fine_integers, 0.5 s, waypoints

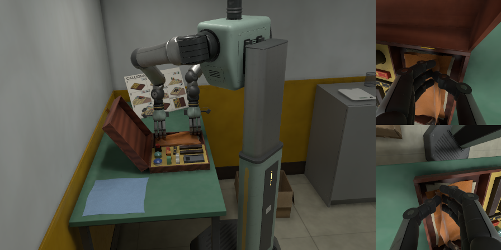R 359 -59 49, -18 17 -97, -72 65 24, 0, tips 0 -3 143, 23 11 147, 0 10 149, -23 11 147. L 484 92 48, -18 16 -97, 71 -66 -24, 0, tips 0 -3 141, 23 -14 147, 0 -17 148, -23 -15 147. Base. Camera -762 1130 858, 64 -64 -42, -72 -69 -4
35876,-5932,4900,12211,-27712,-3436,0,0,-287,14340,2303,1129,14658,0,1011,14921,-2303,1123,14665,48423,9159,4825,-26704,-11696,1524,0,0,-335,14063,2303,-1409,14677,0,-1681,14825,-2303,-1470,14656,0,0,0

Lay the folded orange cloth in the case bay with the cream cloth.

35951,-5835,4922,12210,-27715,-3439,1661,0,-2213,14537,2303,1526,14659,0,1596,14519,-2303,1517,14665,48402,9189,4817,-26703,-11693,1520,2226,0,2841,14522,2303,-1700,14679,0,-1556,14577,-2303,-1735,14653,-6,2,2
